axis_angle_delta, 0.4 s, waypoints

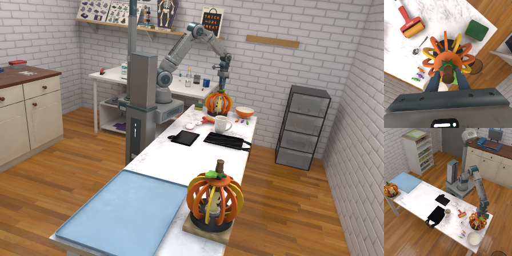R 518 -258 234, 0 -1 -100, 65 76 0, 38. Base. Camera -1508 -1006 738, 84 40 -38, 47 -88 11

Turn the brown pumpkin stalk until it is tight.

position: 0.0 0.0 -0.1; rotation: 0.00 0.01 1.00 48.4
base: 0.0 0.0 0.0
